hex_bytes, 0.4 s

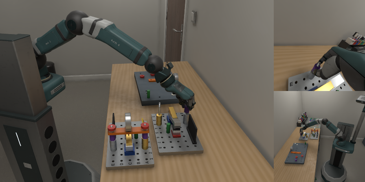R 204 491 786, 24 94 23, 73 -2 -68, 7, tips 15 32 124, 16 62 125, 7 45 63. Base. Camera 596, -1 46 89, 100 2 0

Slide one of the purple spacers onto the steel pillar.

7CF7FC86B800800800FFF800800800800800800800800800800800800
